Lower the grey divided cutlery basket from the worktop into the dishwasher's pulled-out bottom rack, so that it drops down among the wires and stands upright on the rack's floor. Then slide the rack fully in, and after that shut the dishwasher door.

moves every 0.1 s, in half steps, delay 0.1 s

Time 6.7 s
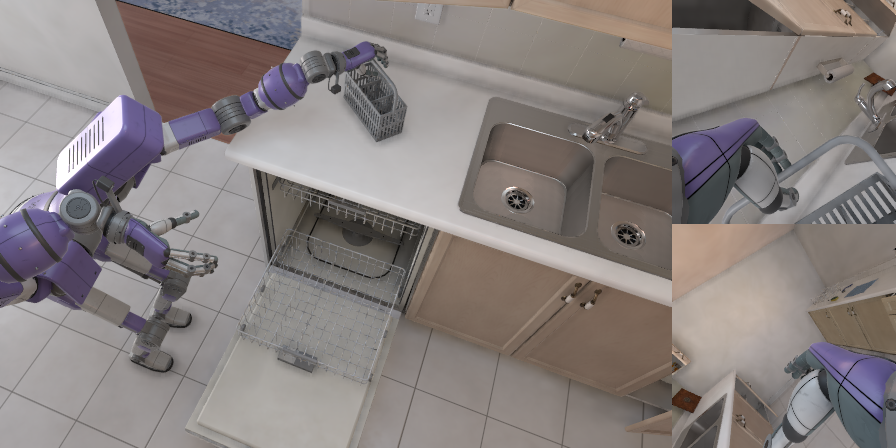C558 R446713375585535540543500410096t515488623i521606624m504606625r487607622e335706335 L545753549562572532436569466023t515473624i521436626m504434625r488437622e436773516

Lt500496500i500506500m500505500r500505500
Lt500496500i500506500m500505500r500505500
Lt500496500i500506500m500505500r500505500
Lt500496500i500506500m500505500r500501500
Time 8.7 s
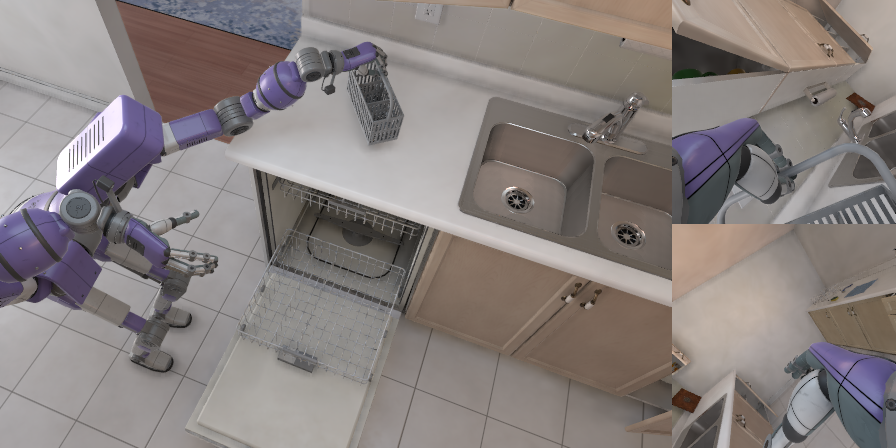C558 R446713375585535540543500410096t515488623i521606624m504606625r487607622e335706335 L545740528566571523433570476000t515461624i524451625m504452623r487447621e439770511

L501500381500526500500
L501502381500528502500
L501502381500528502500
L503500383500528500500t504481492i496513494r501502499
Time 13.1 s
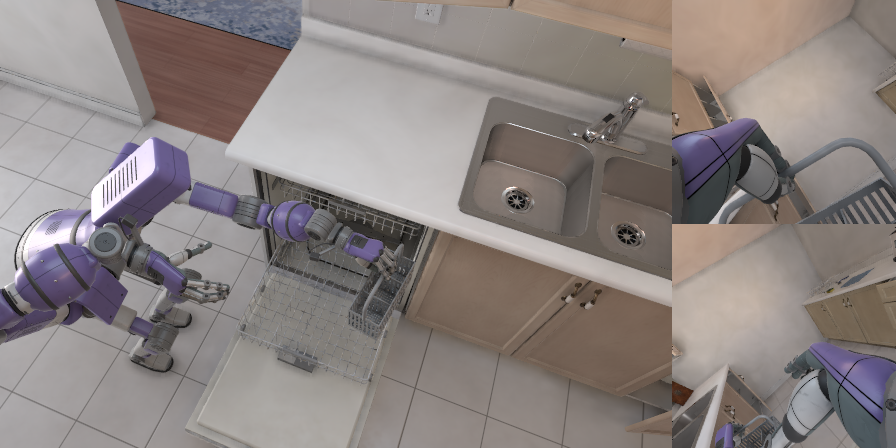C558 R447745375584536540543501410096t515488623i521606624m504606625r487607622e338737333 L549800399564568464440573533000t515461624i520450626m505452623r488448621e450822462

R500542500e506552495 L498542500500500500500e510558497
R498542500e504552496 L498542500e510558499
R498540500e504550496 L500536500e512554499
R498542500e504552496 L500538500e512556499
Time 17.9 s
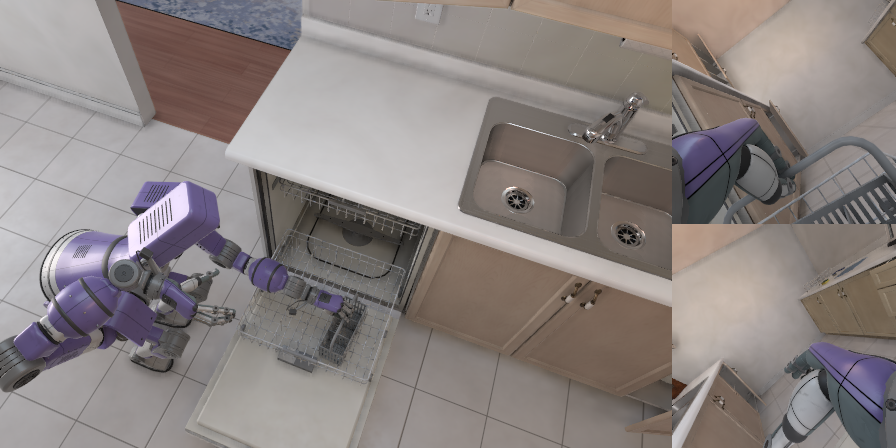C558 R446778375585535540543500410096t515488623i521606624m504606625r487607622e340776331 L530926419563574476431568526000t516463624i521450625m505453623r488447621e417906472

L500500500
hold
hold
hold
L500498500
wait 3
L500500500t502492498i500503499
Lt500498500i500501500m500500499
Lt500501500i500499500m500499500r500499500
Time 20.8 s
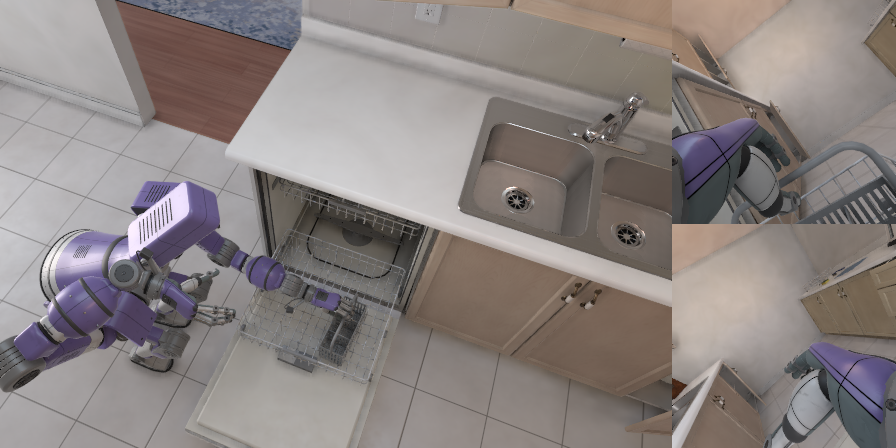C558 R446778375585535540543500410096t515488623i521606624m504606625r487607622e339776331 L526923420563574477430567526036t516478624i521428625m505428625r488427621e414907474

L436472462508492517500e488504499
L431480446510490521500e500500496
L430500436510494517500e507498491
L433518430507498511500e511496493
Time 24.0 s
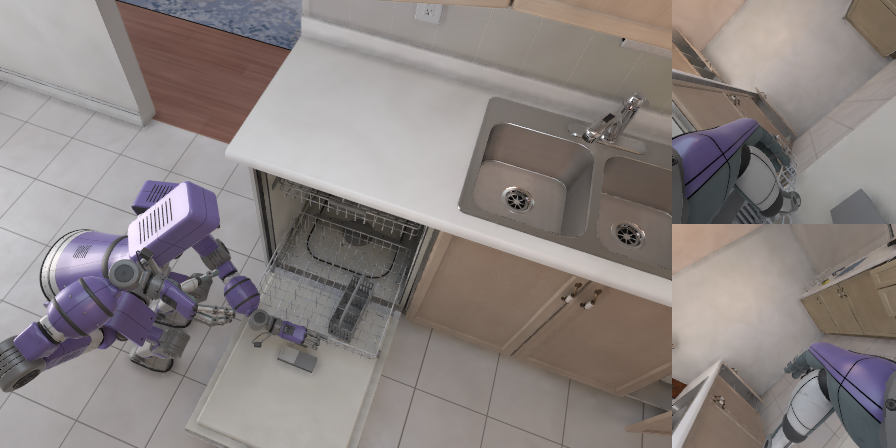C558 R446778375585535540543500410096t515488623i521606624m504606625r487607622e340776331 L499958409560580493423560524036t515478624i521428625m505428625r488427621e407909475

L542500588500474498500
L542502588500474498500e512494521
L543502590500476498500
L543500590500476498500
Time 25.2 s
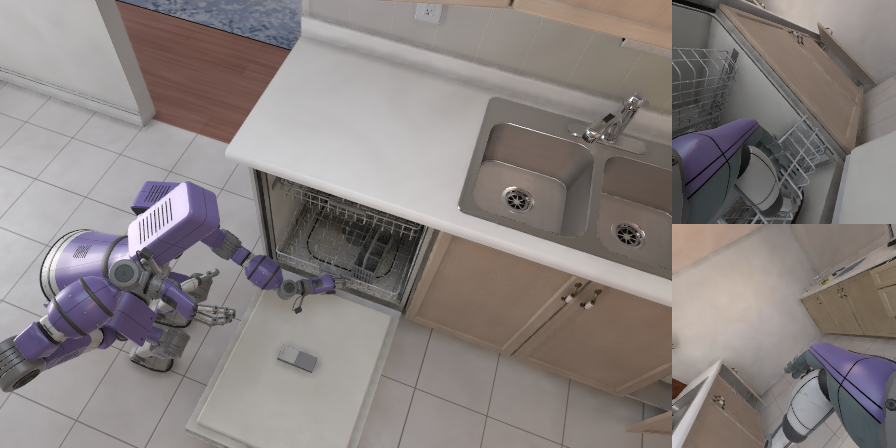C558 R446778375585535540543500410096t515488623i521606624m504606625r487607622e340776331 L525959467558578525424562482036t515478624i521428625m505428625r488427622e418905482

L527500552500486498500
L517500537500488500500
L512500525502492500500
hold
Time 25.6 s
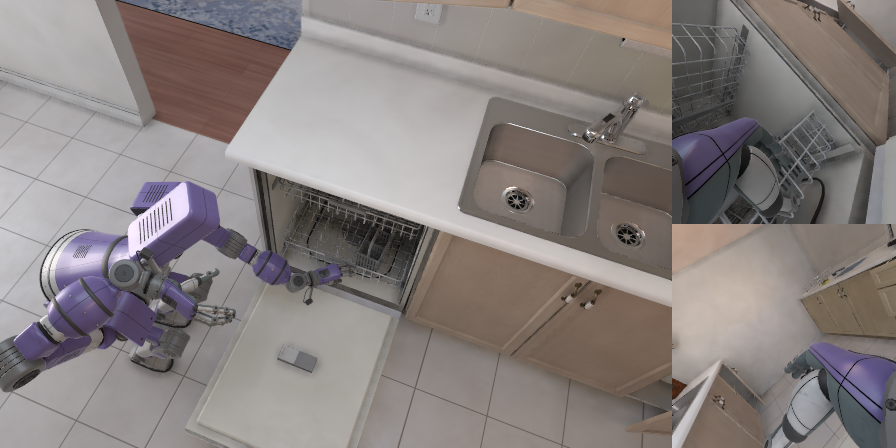C558 R446778375585535540543500410096t515488623i521606624m504606625r487607622e340776331 L530959477556577531426563475036t515478624i521428625m505428625r488427621e422903481

L502500504
hold
hold
hold
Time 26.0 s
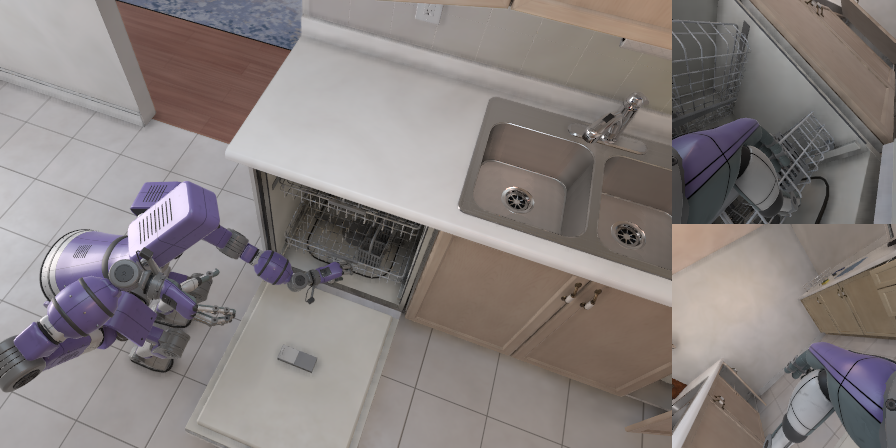C558 R446778375585535540543500410096t515488623i521606624m504606625r487607622e340776331 L530959478555577532427563474036t515478624i521428625m505428625r488427621e423902481

L500500504
L503500508
L505500510
L505500510
L503500512
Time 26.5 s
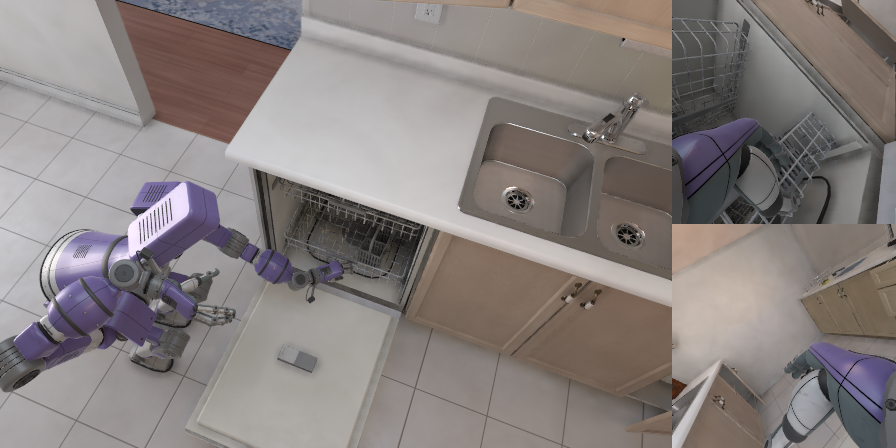C558 R446778375585535540543500410096t515488623i521606624m504606625r487607622e340776331 L531959480555577532427563474036t515478624i521428625m505428625r488427621e424902481

L505498512
L505500512
L505500516r499498501
L500500500
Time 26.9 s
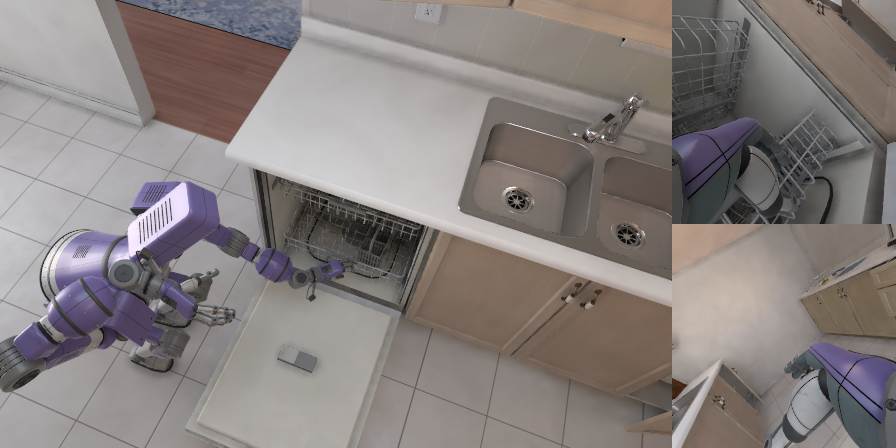C558 R446778375585535540543500410096t515488623i521606624m504606625r487607622e339776331 L532958481556577532427564475036t515478624i521428625m505428625r489430621e424902482

Lr498495502
Lr498495501
L500500502
hold
Lr498496500
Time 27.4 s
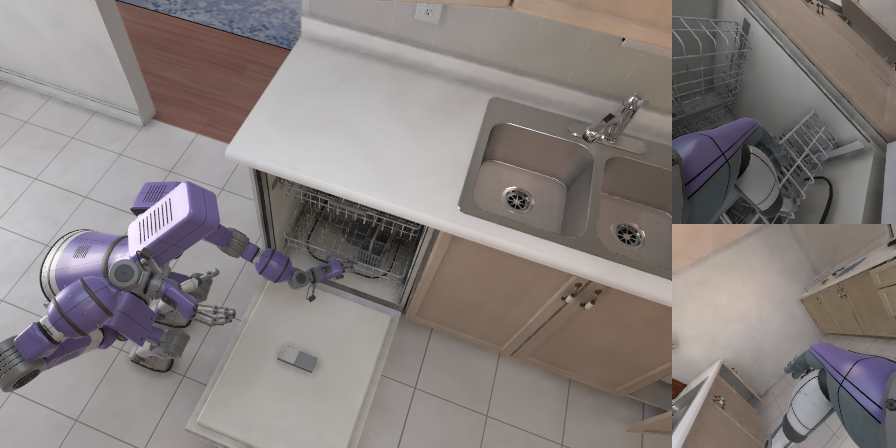C558 R446778375585535540543500410096t515488623i521606624m504606625r487607622e340776331 L531959481556577532427563475036t515478624i521428625m505428625r488428622e424902481

hold
Rt515509502i501506498m500502500
Rt545536498i502518491m500514497r499507498
Rt559566481i504527484m500523494r498516493
Rt541586461i505530477m500535485r496530482 Lr499496501
Rt501581454i503520483m500529484r496524485
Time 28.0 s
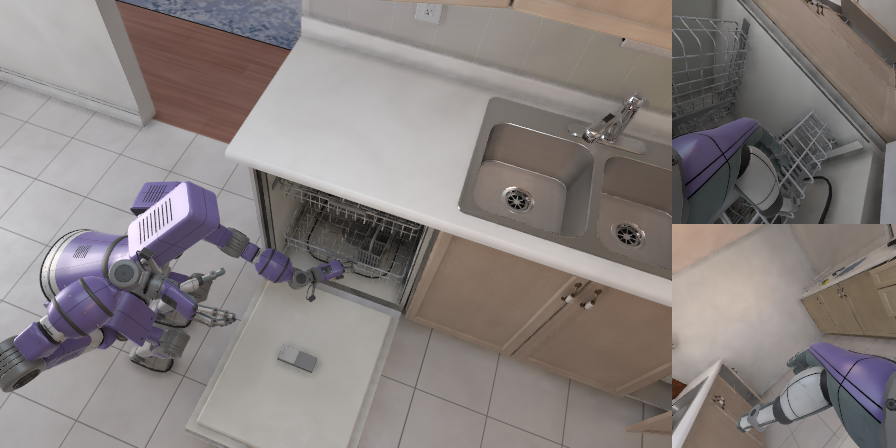C558 R446778375585535540543500410086t559520621i523622617m504620623r487614619e339776331 L531959481555577532427563475036t515478624i521428625m505428625r487428621e424902481

Rt479553468i502510489m501518487r497520485
Rt481524486m501509492r499509492
Ri500496503m500502498
Rt499500501i498475511m500484510r501494504
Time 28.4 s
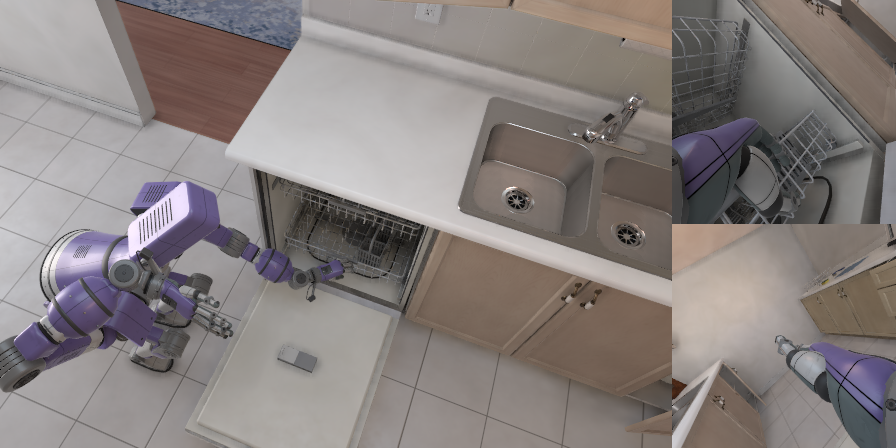C558 R446778375585535540543500410029t561600576i526639602m505649606r483643600e339776331 L531959481556577532427563475036t515478624i521428625m505428625r487427622e424902481

Rt503497503i497454508m500456515r502469515
Rt504495504i498451497m500446506r503448511
Ri499471492m500457497r503452501
Rm500478494r502467492
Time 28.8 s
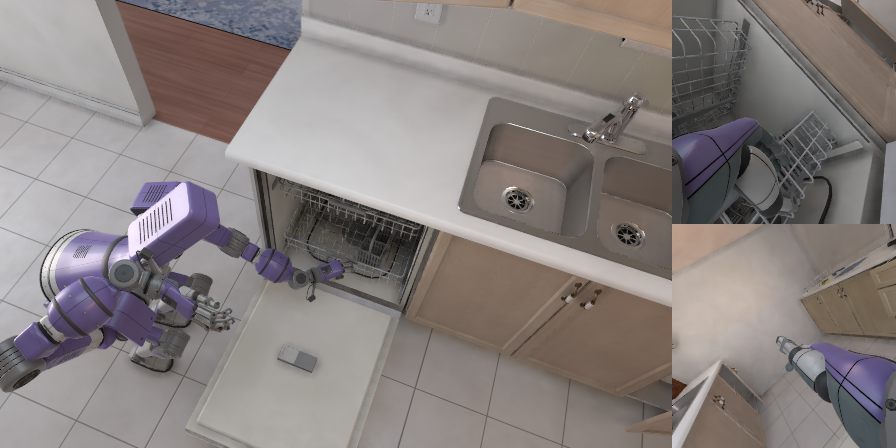C558 R446778375585535540543500410000t562598579i523588610m504600618r485601614e339776331 L531959481556577532427563475036t515478624i521428625m505428625r487427622e424902481

Rt502498500i500496497m500491496 Lr499497500
Rm500495497
Ri500498498
R506510499504498504500 L498498498
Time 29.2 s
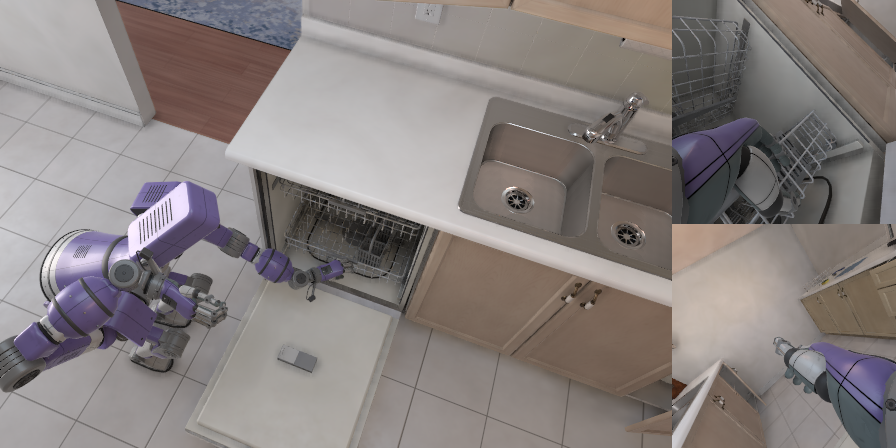C558 R446778375585535540543500410000t564596580i523581605m505585612r487579606e339776331 L531959481555577532427563475036t515478624i521428625m505428625r487427622e424902481

R514522497511496509500 L495496492
R524540494519496514500 L484498483r500497500
R529558491528494519500 L472500479500502498500r501501500
R535580489541494528500 L452500478500504498500r501502500
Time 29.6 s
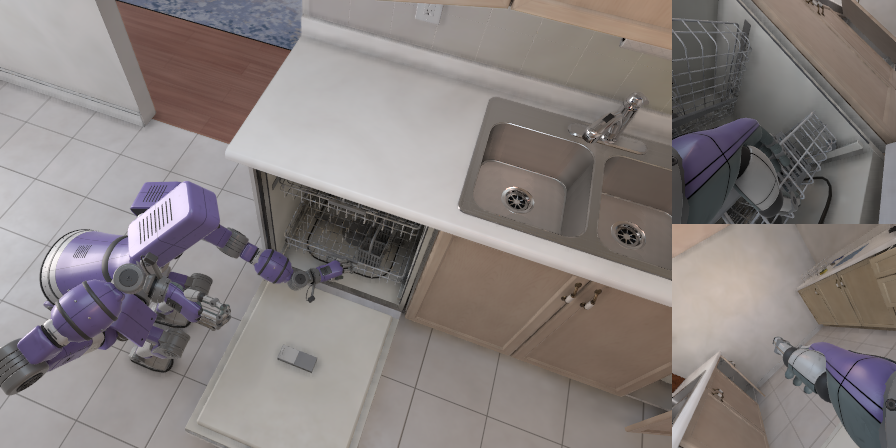C558 R448783375582537544544509411000t564595579i523581605m505584611r487579606e342776329 L530958479555577532427563474036t515478624i521428625m505428625r487424622e422903481

R535594485549494534500 L434500482500506498500r500503500
R535610483556494539500 L413506490500508496500r500502500
R529618483558496541500 L400508501499510494500
R520622482560502543500 L388510510499510492500
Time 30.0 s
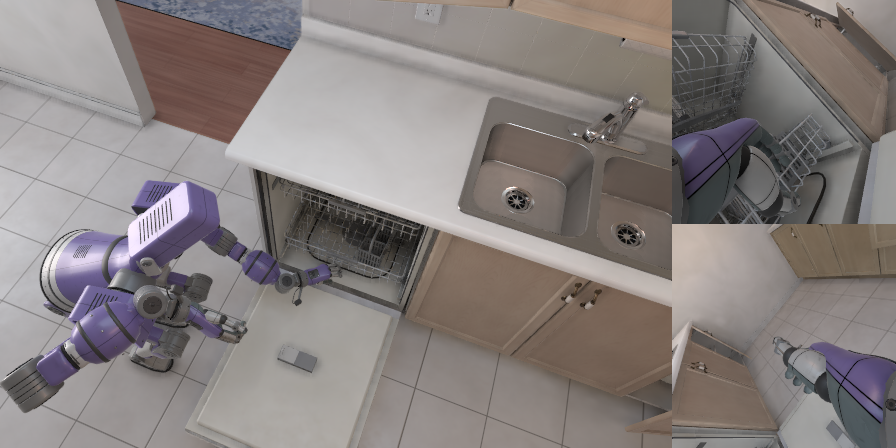C558 R456805372569536563539554426000t564595580i523581605m505584611r487579606e354785317 L514959475559576529427565478036t515478624i521428625m505428625r487427622e404908490

R512622483560504545500 L383512513499512492500
R504624484562508544500 L377514515499512494500e412486564
R497624484562512544500 L377512517499512494500e420478564
R487622487560514543500 L379512515499512492500
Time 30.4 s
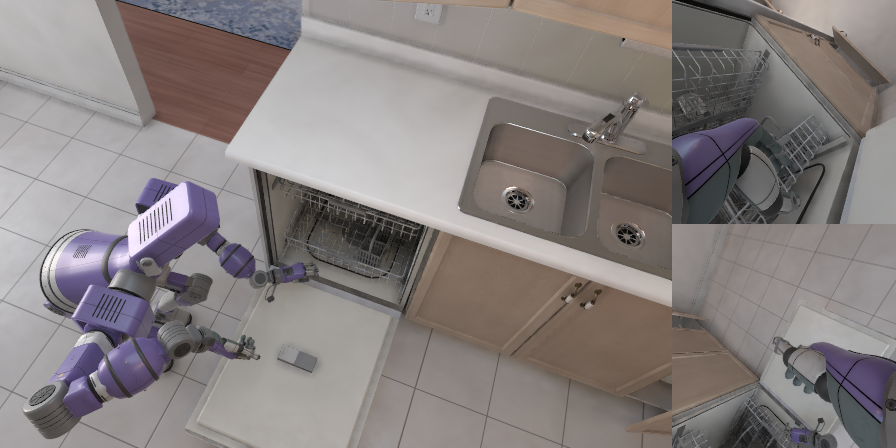C558 R458828370561528574517587453000t564595580i523581605m505584611r487579606e360795309 L492960477564573524429568483036t515478624i521428625m505428625r487427622e389907500

R481622488560518543500 L379514515499512492500
R475620490560522541500 L381512517499512494500
R471618493560524541500 L379512517499514494500
R467616493560528537500 L381512517498518496500
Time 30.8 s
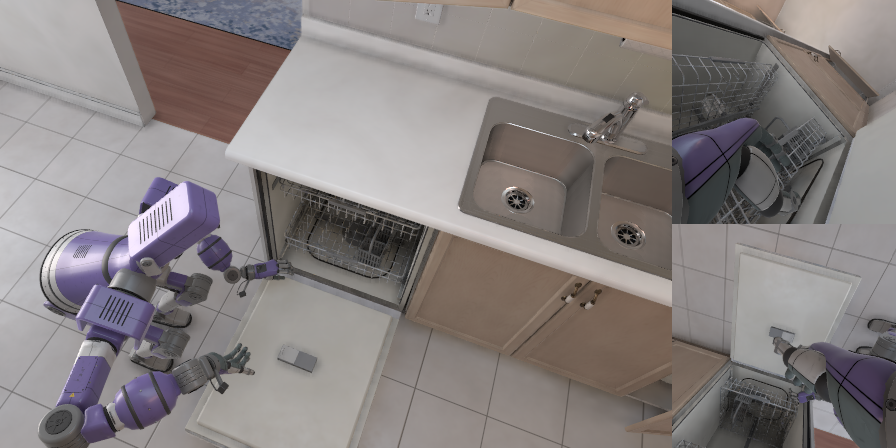C558 R454853367565513575484599497000t564595580i523581605m505584611r487579606e360814301 L467962480569570518431571489036t515478624i521428625m505428625r487427622e374901510

R465614495557532535500 L383512519498520500500
R464614497553536531500 L387510521498524504500
R466614499549540530500 L395510520499526506500
R466614501543544526500e461564514 L409508518501524508500
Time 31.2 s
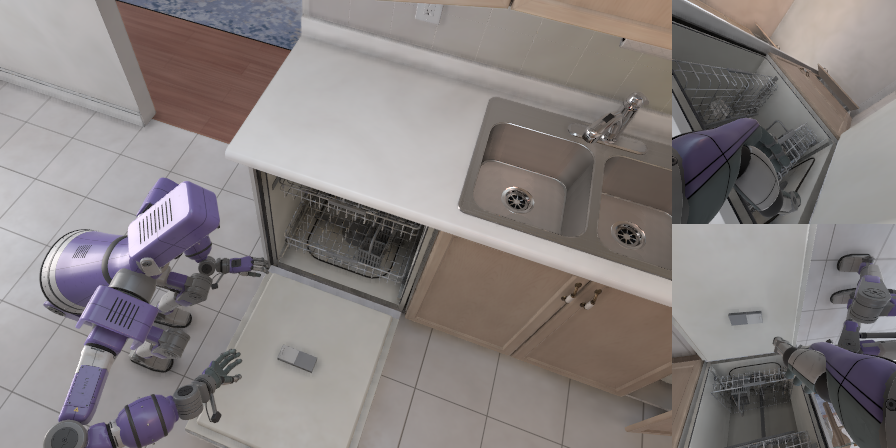C558 R447880366581501558464580548000t564595580i523581605m505584611r487579606e349841300 L439965483571571504429571500036t515478624i521428625m505428625r487427622e364889522

R466616501534546523500e461560518 L425506515501522510500
R466616503524544522500 L447504511501518508500
R464614503514542519500 L465502507500512504500
R460614504504540520500 L484502503500506502500
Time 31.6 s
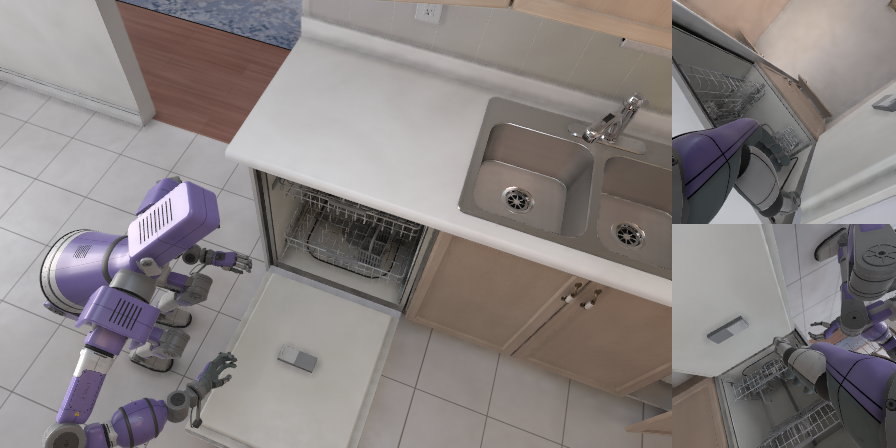C558 R441902365594504533472561574000t564595580i523581605m505584611r487579606e343851304 L425966486567574495426567510036t515478624i521428625m505428625r487427622e363884527

R454614504498540518500 L494502503
R450610505490536519500
R444608505482530520500e515534509
R434606500474526521500e503540516
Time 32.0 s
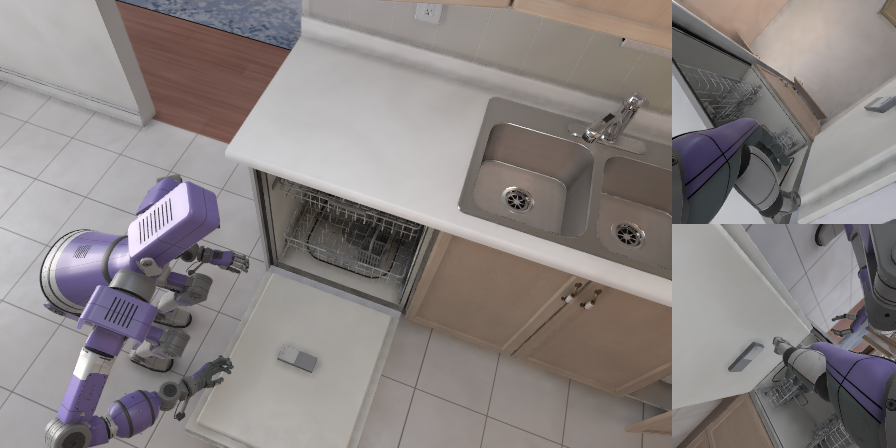C558 R432926365599516505487559580000t564595580i523581605m505584611r487579606e341861307 L423966486566575493426566512036t515478624i521428625m505428625r487427622e363883528

R424600503472522523500
R418594502466520523500
R416586500460516522500
R409582498456510522500
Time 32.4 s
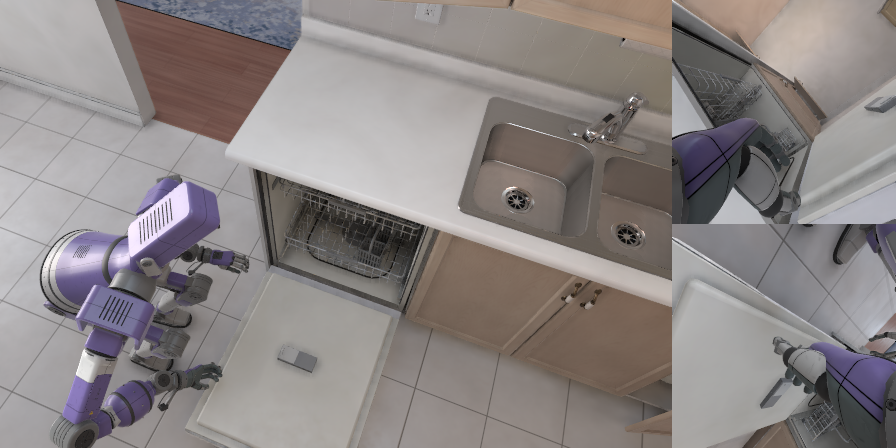C558 R418948364594528483490573567000t564595580i523581605m505584611r487579606e340870312 L423966486566575493426566512036t515478624i521428625m505428625r487427622e363883528

R413578498458508522500
R425578497463506517500
R440582498469502513500
R460592498479500508500
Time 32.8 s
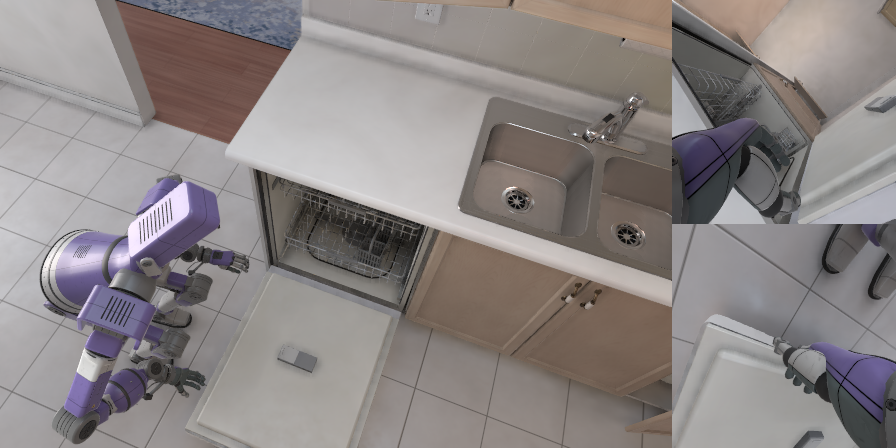C558 R400966363589533468482588543000t564595580i523581605m505584611r487579606e334880321 L423966486566575493426566512036t515478624i521428625m505428625r487427622e363883528

R476602500488500503500
R490608501494500503500
R496604500
R498588498e527544548
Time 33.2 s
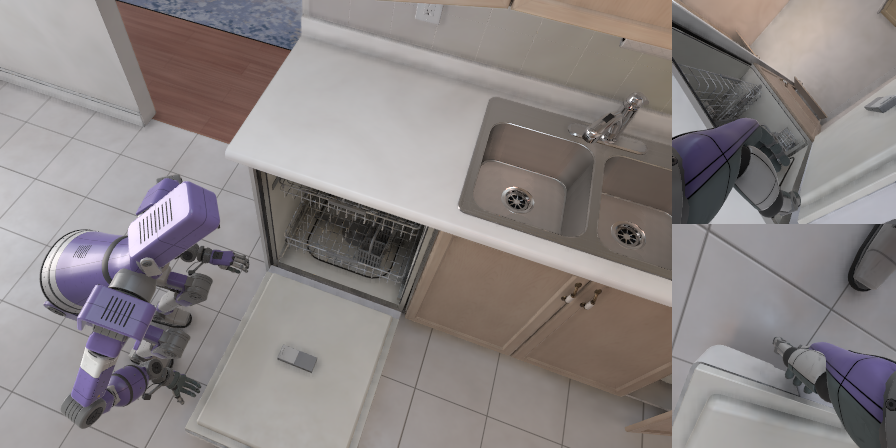C558 R394986363588532464480592533000t564595580i523581605m505584611r487579606e333892334 L423966486566575493426566512036t515478624i521428625m505428625r487427622e363883528

R498572498
R498550500
R498532500
R500516500
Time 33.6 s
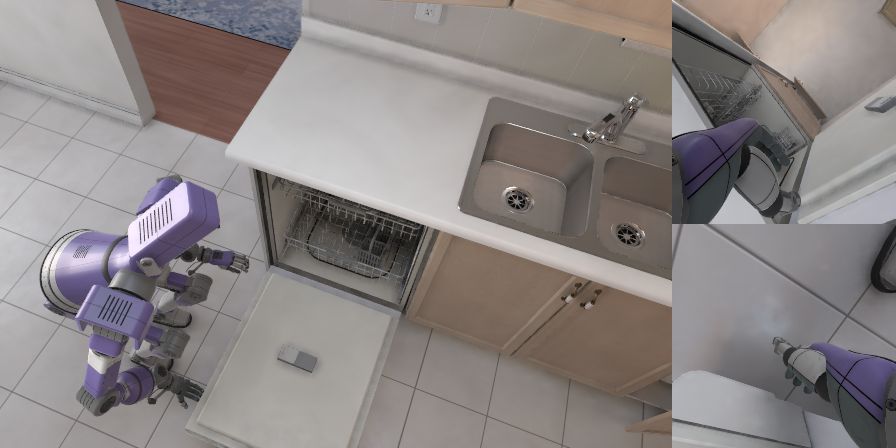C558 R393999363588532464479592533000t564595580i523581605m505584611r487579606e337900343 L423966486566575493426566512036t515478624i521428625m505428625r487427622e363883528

R500506500500500502500
hold
hold
R504500496
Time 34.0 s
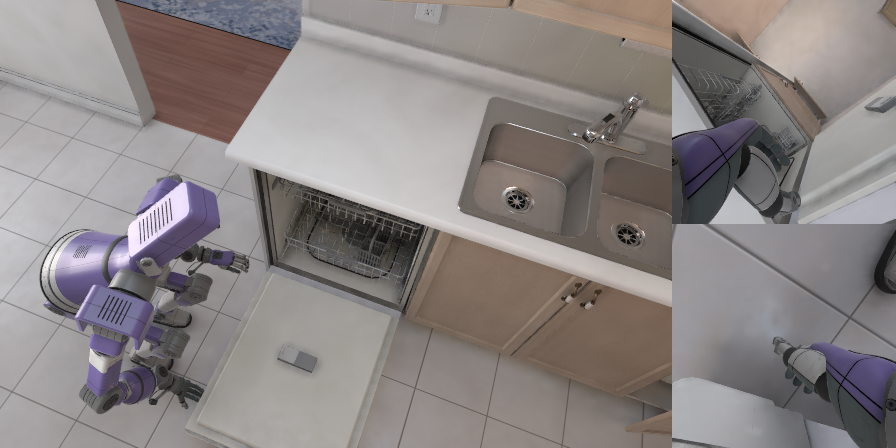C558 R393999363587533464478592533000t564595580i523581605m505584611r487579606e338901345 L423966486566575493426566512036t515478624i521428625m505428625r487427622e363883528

R509500493
R517500488
R523500486
R531500483
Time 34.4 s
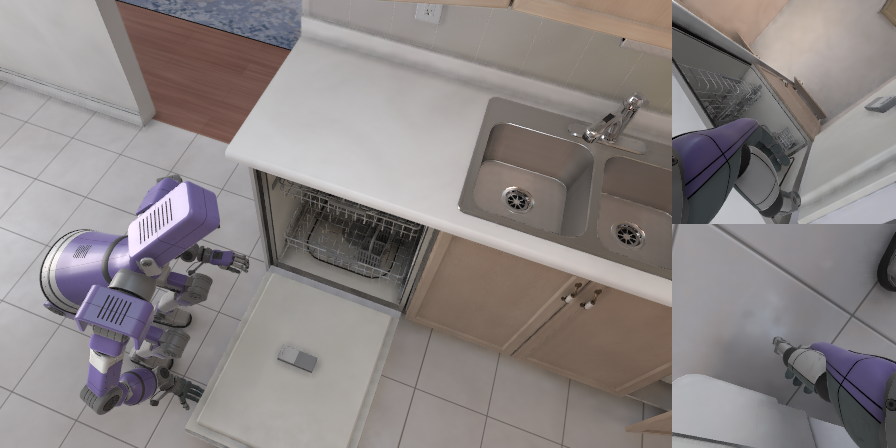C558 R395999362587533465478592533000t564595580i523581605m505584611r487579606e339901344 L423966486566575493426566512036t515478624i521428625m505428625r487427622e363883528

R537500485
R535500487
R529500487
R519500490
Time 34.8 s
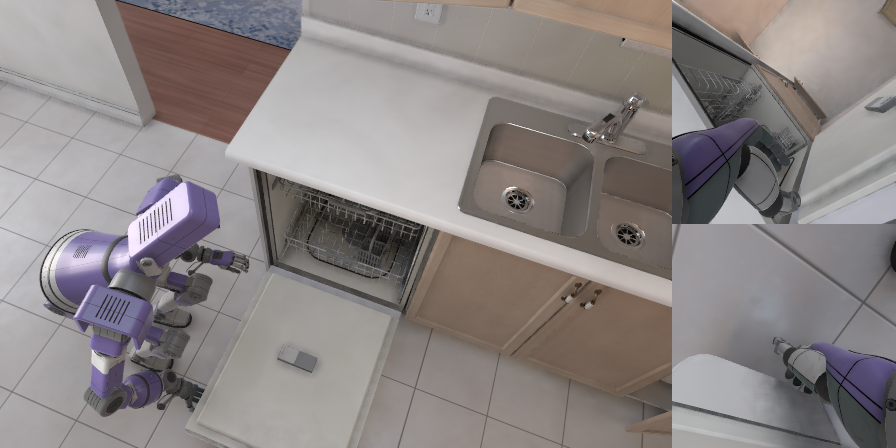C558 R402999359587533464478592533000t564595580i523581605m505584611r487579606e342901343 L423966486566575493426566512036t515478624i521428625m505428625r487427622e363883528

R512500495
R508500499
hold
hold
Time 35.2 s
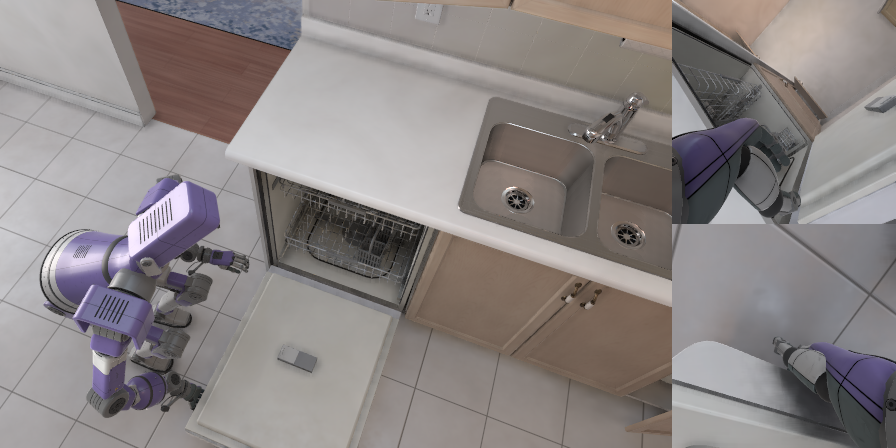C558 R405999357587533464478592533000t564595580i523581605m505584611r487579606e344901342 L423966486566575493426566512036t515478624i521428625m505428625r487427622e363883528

hold
R498500500498498496500
R498494500495494492500
R496468500490486483500
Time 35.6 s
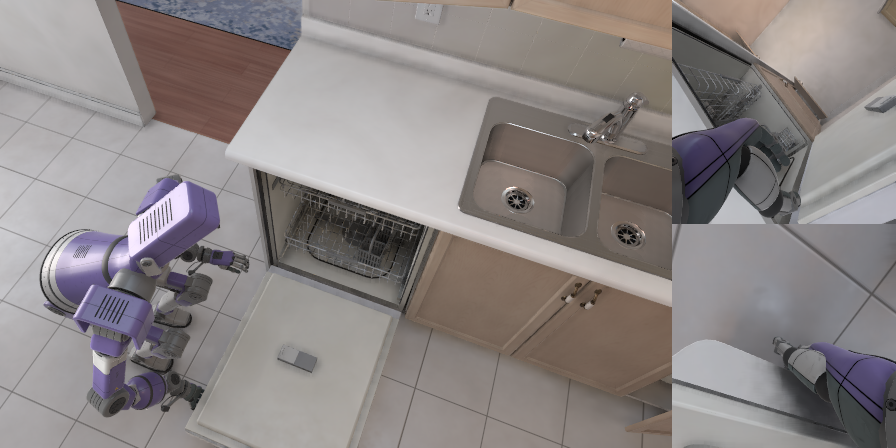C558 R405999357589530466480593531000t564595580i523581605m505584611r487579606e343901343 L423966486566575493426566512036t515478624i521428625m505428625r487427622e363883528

R496440498486480475500
R492412501479474468500
R496388502474468460500
R499374506474464456500i500494499r500494498
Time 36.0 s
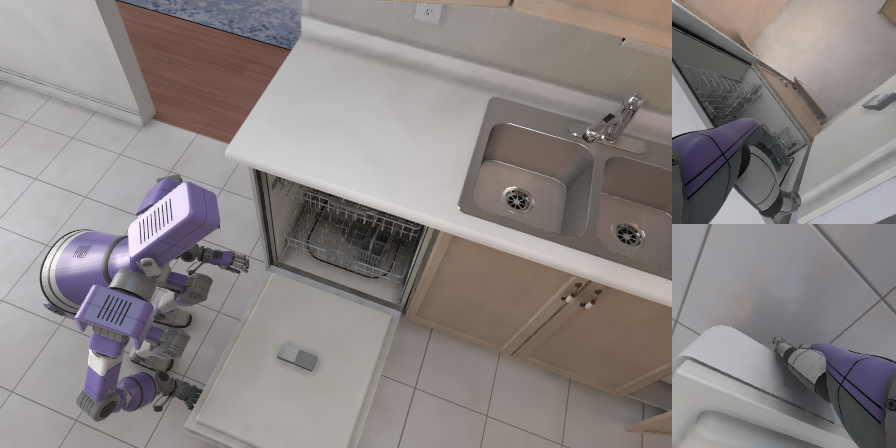C558 R404990358597511477493598518000t564596579i523585605m505584611r487583608e339898339 L423966486566575493426566512036t515478624i521428625m505428625r487427622e363883528

R503368508474462454500i500494499r500492497e487450443
R511366511475460450500t501498503i501494499r499488496
R515364513475458448500t502497504i501495499r499488496
R516368519477460450500t502496504r500488496
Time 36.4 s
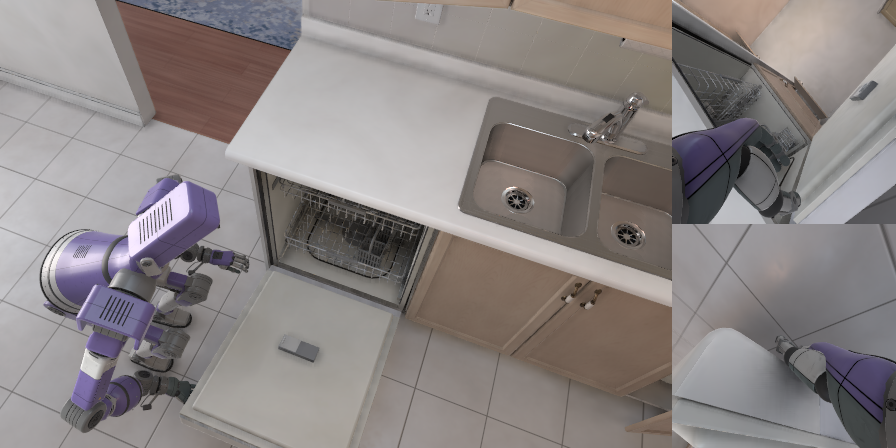C558 R403963363598479502521598504000t562598578i522579604m505584611r487584607e334888329 L423966486566575493426566512036t515478624i521428625m505428625r487427622e363883528

R518368522479462450500t503497503r500488496
R521370526481464450500r500486496
R523372532485466451500t501500500i502500501r500486497
R526374538489470451500t499501499r501486497
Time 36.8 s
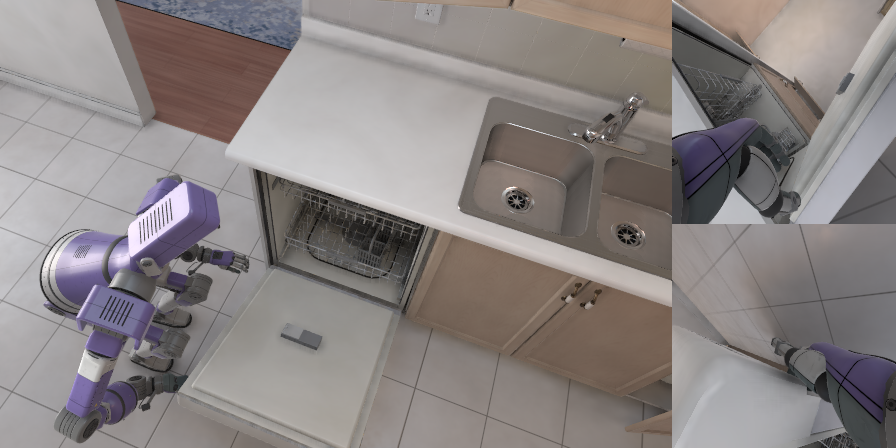C558 R405937370582451531551586500000t566594581i522578604m505584611r486582604e335880321 L423966486566575493426566512036t515478624i521428625m505428625r487427622e363883528

R528376544494472452500r501486498
R531384547496474456500t499501499i502500500r501489500
R533388549498476458500e530490481
R535392555500478460500i501501500r500498502
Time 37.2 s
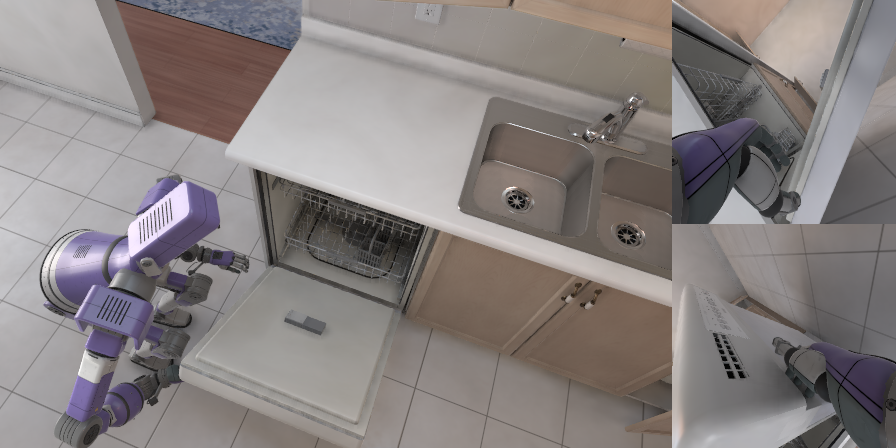C558 R409914380556432548573567509000t564595580i524579605m504585610r487570602e339875316 L423966486566575493426566512036t515478624i521428625m505428625r487427622e363883528

R538390563502478462500m501498502r500499502
R540394567503480466500r500506502
R543398570503482468500m501499504r500509502
R543402576503484470500i500501500m501500505
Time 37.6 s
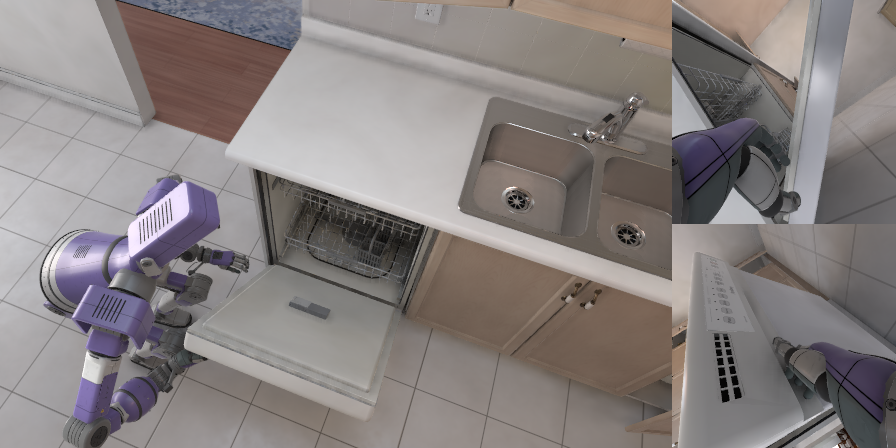C558 R415894393531422554585549522000t564596580i524580605m504582608r487571605e345876314 L423966486566575493426566512036t515478624i521428625m505428625r487427622e363883528

R546404580503484472500i499500500m501502505r500505501
R546408584502484474500m501504506
R549410590502484476500i499500500m501506505
R549416594500486476500m501507504
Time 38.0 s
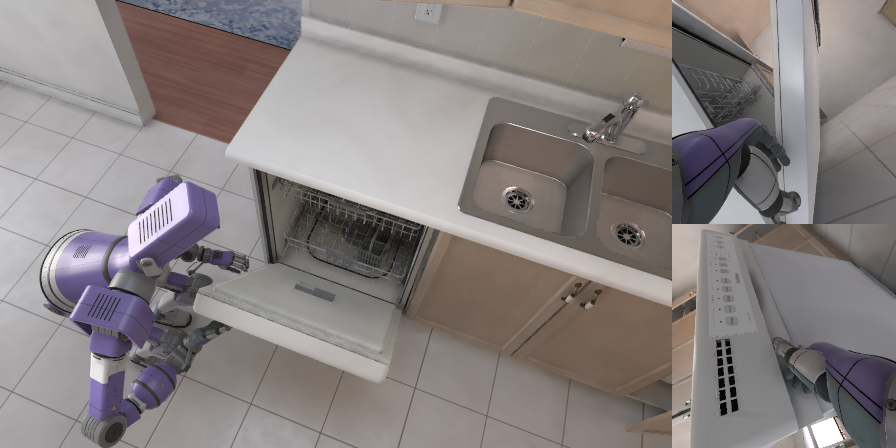C558 R422876409511418557588534532000t564596580i524580605m505580611r487578606e353884318 L423966486566575494426566512036t515478624i521428625m505428625r487427622e363883528

R549420596496486476500m501507503
R547428598492486477500m501508502e604544555
R548430602492486477500e620532557
R548436606488486475500m501508501
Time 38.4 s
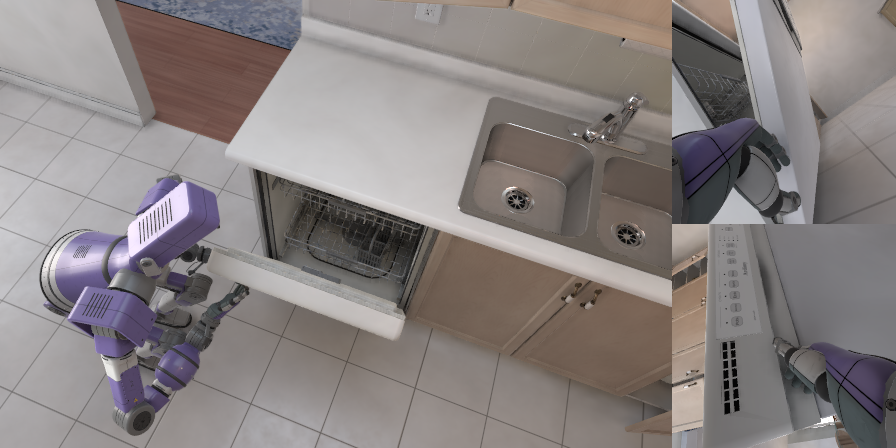C558 R431862428493420560589522540000t564596580i523580605m505581613r487578606e368895328 L423966486566575494426566512036t515478624i521428625m505428625r487427622e363883528

R548442606485486473500
R550448608481486472500m500507500e638484563
R551452614479488472500m500507500e645464565
R546460608477488472500e634448562
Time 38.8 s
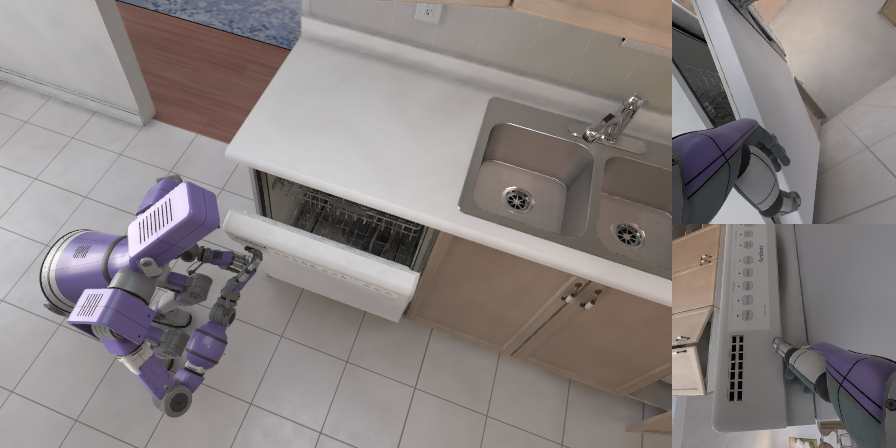C558 R440852450474431567588511546000t564596580i523580605m505583612r487578606e394896341 L423966486566575494426566512036t515478624i521428625m505428625r487427622e363883528

R542466603477488472500e620436559
R534476587480492476500m500506500e597434553
R529482574484494481500e579436545
R521490554489496487500m500504500
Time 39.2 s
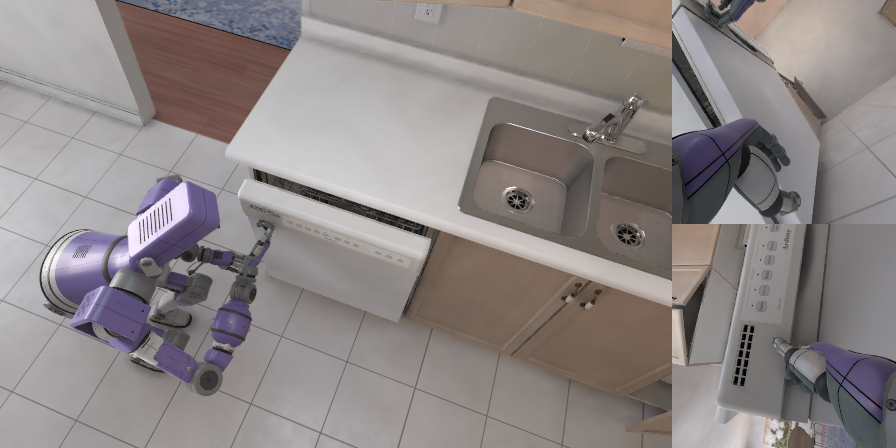C558 R447847469458447574586503551000t564596580i523580605m505586612r487578606e418885353 L423966486566575493426566512036t515478624i521428625m505428625r487427622e363883528

R516494539493498493500m500503500
R511496531
R510498525m500502500
R508498523
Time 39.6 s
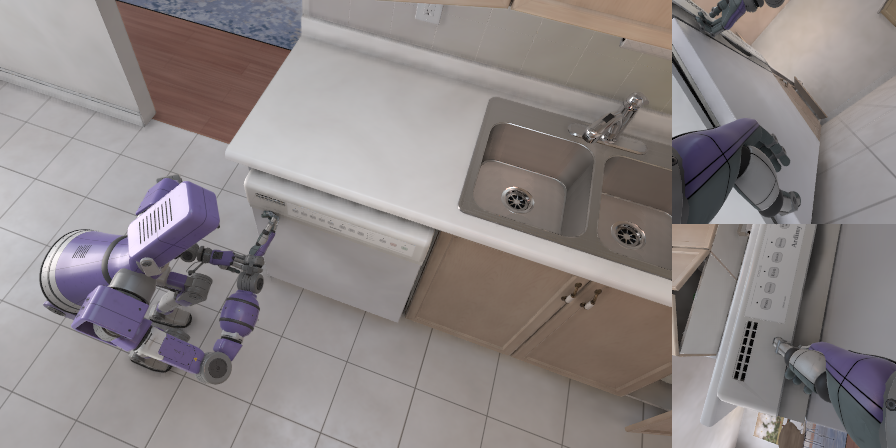C558 R449846477455452575585502552000t564596580i523580605m505586611r487578606e425879359 L423966486566575493426566512036t515478624i521428625m505428625r487427622e363883528

R508500521m499502501
R506500520
R504500520
R502500518
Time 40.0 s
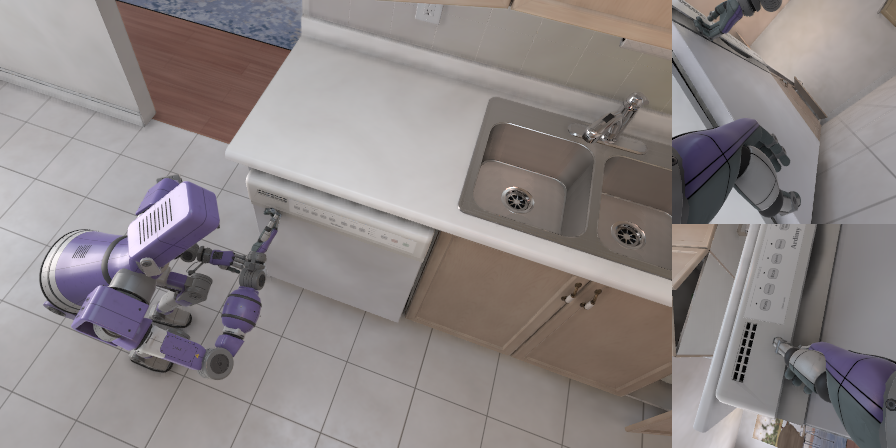C558 R451846480456452576586502551000t564596580i523580605m506581610r487578606e426879363 L423966486566575494426566512036t515478624i521428625m505428625r487427622e363883528

hold
R499500512m498507502
Rm498507502
R499500510m497508502
